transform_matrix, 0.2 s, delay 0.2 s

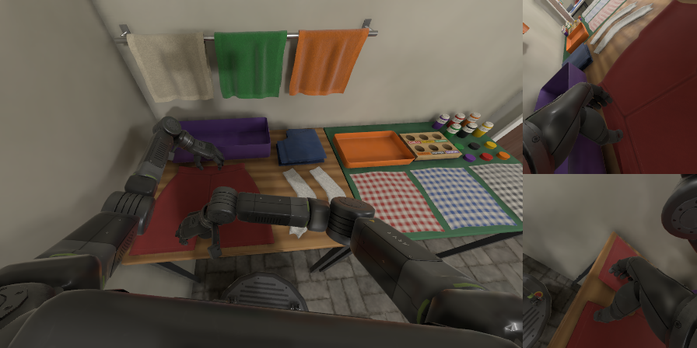R 241 219 823, 0 0 -100, -16 99 0, 85, tips 15 -3 124, 21 96 125, 4 97 125, -12 98 122, -27 94 107. L 541 267 823, 0 0 -100, -16 99 0, 60, tips 15 -10 125, 21 -84 126, 4 -84 125, -12 -85 122, -27 -87 109. Base. Head 5 52. Camera 74 9 1418, 60 5 -80, 9 -100 0
right matrix: -0.988 -0.156 -0.005 0.241 -0.156 0.988 -0.001 0.219 0.005 -0.001 -1.000 0.823; gripper: 0.085; thumb: 0.015 -0.003 0.124; index: 0.021 0.096 0.125; middle: 0.004 0.097 0.125; ring: -0.012 0.098 0.122; little: -0.027 0.094 0.107
left matrix: -0.987 -0.159 -0.004 0.541 -0.159 0.987 0.002 0.267 0.003 0.003 -1.000 0.823; gripper: 0.060; thumb: 0.015 -0.010 0.125; index: 0.021 -0.084 0.126; middle: 0.004 -0.084 0.125; ring: -0.012 -0.085 0.122; little: -0.027 -0.087 0.109
base: 0.000 0.000 0.000
head: 0.087 0.906

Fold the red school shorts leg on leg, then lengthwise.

right matrix: -0.988 -0.156 -0.005 0.241 -0.156 0.988 -0.001 0.219 0.005 -0.001 -1.000 0.815; little: -0.028 0.097 0.106
left matrix: -0.987 -0.159 -0.004 0.541 -0.159 0.987 0.002 0.268 0.004 0.003 -1.000 0.814; thumb: 0.015 -0.009 0.125; index: 0.021 -0.085 0.126; middle: 0.004 -0.085 0.125; ring: -0.012 -0.084 0.122
